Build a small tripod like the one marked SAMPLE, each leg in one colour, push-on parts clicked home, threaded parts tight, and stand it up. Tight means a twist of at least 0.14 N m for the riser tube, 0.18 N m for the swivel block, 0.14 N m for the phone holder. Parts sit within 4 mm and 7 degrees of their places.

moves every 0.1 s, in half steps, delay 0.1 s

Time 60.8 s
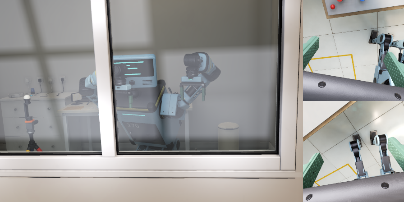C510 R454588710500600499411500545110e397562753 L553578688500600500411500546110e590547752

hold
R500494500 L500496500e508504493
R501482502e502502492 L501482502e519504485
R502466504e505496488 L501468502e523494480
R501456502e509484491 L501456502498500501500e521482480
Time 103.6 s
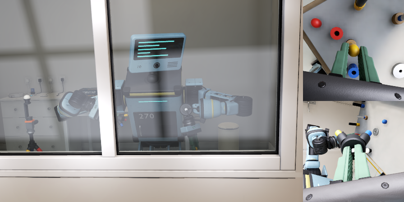C510 R455587641590544491457581460006e371592708 L555642664520596478427499431018e621588678

hold
hold
L503510501
L503494501
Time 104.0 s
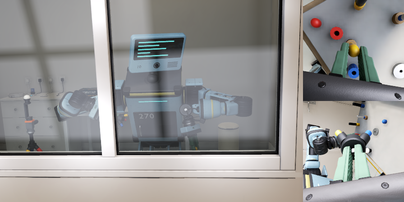C510 R455587641590544491457581460006e371592708 L555643664520596478427499431018e620589678

L500474500
L496456493500502500500
L481464460499514498500e484474484
L468482424501526497500e475480475
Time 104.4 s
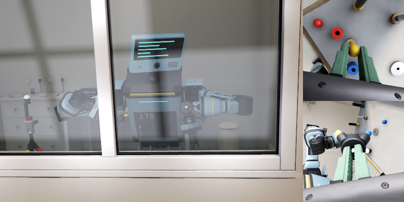C510 R455587640589544491456581460006e371592708 L555638664519596479427500432017e621586678

L460494406502532499500
L459494401500534500500
L460492403497534499500
L459492404497534499500
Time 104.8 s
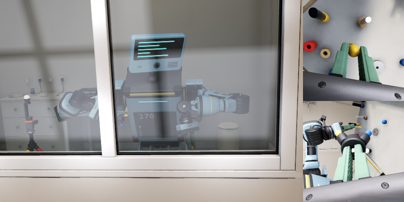C510 R455588640589544491456581460006e371592708 L547635646515596477414501449017e614584672

L459492404500534500500e458490473
L459492404500534500500e456488474
L459492404498534501500e454492475
L459494404497534499500
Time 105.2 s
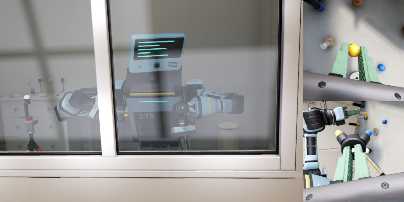C510 R455587640589544491456581460006e371592708 L538634625508596474404501472017e605582667

L459494404499534498500
L459492404500534500500
L460492406500534500500
L463494413497532499500
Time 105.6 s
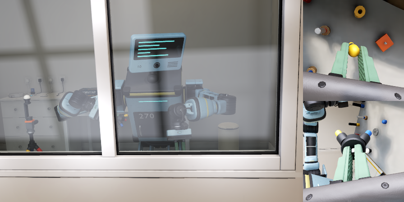C510 R455588640589544491456581460006e371592708 L530632605501596473400500497017e593582661

L475496445497520499500
L489498481
hold
hold
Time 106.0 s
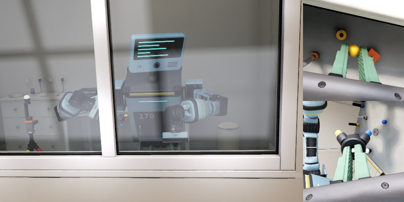C510 R455588640590544491456581460006e371592708 L524632593497596472401501512017e583582658

hold
L518506490501500502500e511496503
L535510481500500504500
L535514481
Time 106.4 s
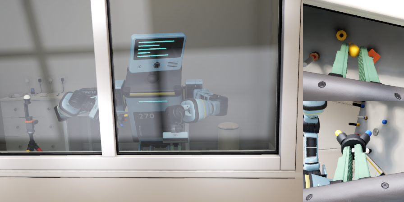C510 R455587640590544491457581460006e371592708 L525632592497596472401500512017e584582658

L522520490
L509518495498500501500
L502518499
L500520500
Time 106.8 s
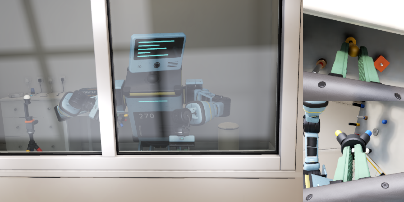C510 R455588640589544491456581460006e371592708 L531636589495596472401498512017e587584659

L500524500
L500536500
L501546502
L501548502
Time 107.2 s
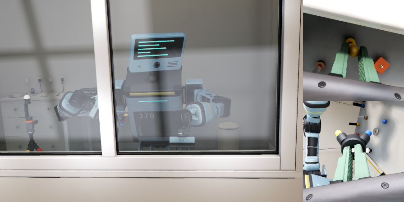C510 R455587641590544491456581460006e371591708 L531636589494595470401498511018e587585660

hold
hold
hold
L501498502
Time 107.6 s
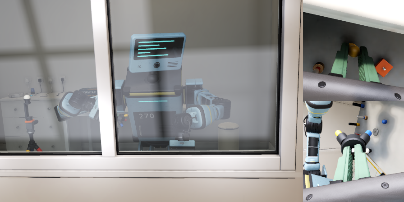C510 R455587641590544491456581460006e371592708 L531640589494595470401498511018e587587660

L502478504
L512452518502500499500
L526432538e542464511
L536426553e559460520
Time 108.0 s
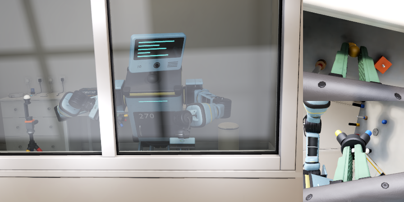C510 R455588640590544491456581461006e371592708 L532636591495596472401498512017e589585660

L540430560e562464525
L543440565502500499500
L546454571
L551468577
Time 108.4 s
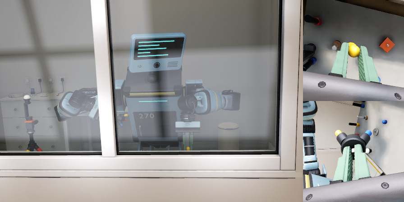C510 R455587640590544491456581460006e371592708 L540621603495596471401499512017e602577665

L556482581
L558494585
L557500587e568498558
L557502587504500498500e567494564
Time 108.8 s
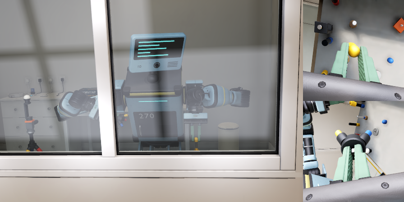C510 R455587640590544491457581460006e371592708 L551616620496596471401499512017e617577675

L558502589
L558502589
L560504588
L559500586
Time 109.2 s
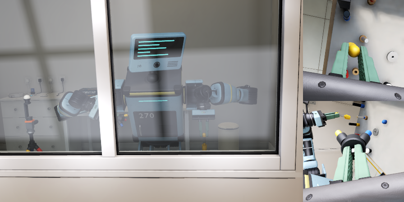C510 R455588640590544491456581460006e371591708 L564616639496596472401500512017e632576690

L554500582
L533502552
hold
hold
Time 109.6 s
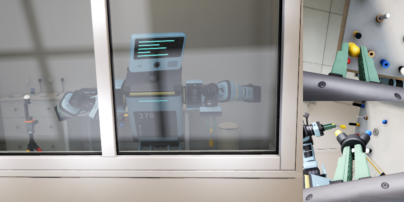C510 R455587641590544491456581460006e371591708 L574616654496596472401500512017e641577707

L499500498
hold
L504492507
L512466526494500501500
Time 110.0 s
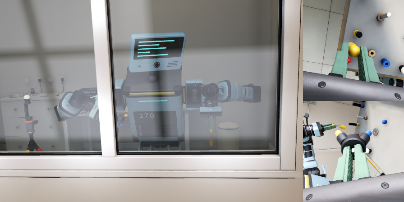C510 R455587640589544491456581460006e371591708 L574616654497596472401500512017e641577706

L517446539489500501500
L514458529487498501500
L503492505487500501500
L490534474488500502500
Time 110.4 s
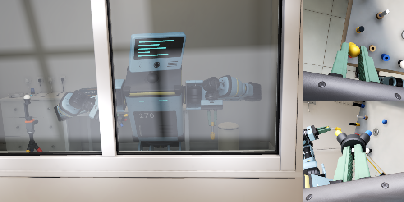C510 R455587641590544491457581460006e371591708 L577608660496594466401500511017e644576714

L485558460489500501500
L489542472494500501500
L495514491
L498500501498500501500
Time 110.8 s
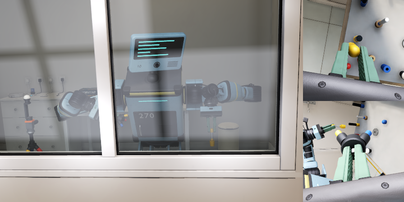C510 R455588640589544491456581461006e371591708 L575617655496591459401500511017e644578712

L500500500
hold
hold
hold
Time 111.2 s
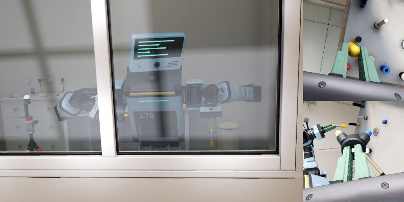C510 R455587640589544491456581460006e371591708 L575617655495591459401500511017e644578713

L504500500
L507500501
hold
hold
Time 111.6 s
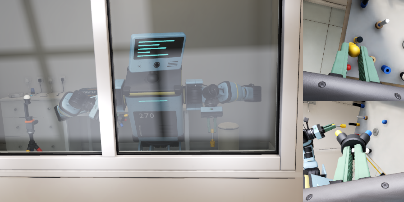C510 R455587640589544491456581460006e371591708 L576617655495591459401500511017e644578714

hold
hold
L492504482
L486510467
L488516474
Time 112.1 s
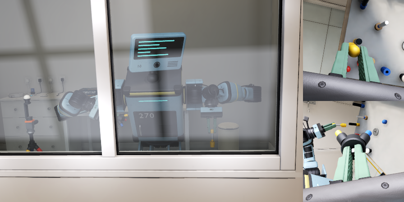C510 R455587641589544491456581460006e371591708 L574617652495591459401500511017e644578712

L496520489
L499518498498500501500
L500514500
L501512502
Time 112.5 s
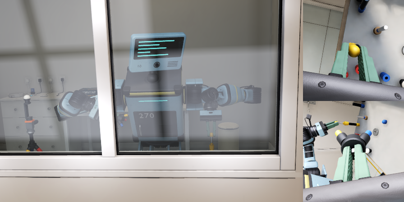C510 R455587641589544491456581460006e371591708 L574620650495590458401500511017e642579709

hold
hold
hold
L498500501
L500486500
